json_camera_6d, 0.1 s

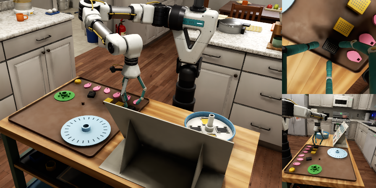R -53 40 1271, -5 86 50, 48 -42 77, 54, tips 0 -34 199, 29 17 199, -29 17 199. Base. Camera 728, 5 -86 -50
{"arm": {"position": [-0.053, 0.040, 1.271], "rotation": [-0.876, -0.277, 0.395, 0.480, -0.421, 0.769], "gripper": 0.054, "thumb": [0.000, -0.034, 0.199], "index": [0.029, 0.017, 0.199], "middle": [-0.029, 0.017, 0.199]}, "base": [0.000, 0.000, 0.000]}

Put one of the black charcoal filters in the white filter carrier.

{"arm": {"position": [-0.054, 0.044, 1.274], "rotation": [-0.876, -0.277, 0.395, 0.480, -0.421, 0.769], "gripper": 0.055, "thumb": [0.000, -0.034, 0.199], "index": [0.029, 0.017, 0.199], "middle": [-0.029, 0.017, 0.199]}, "base": [0.000, 0.000, 0.000]}
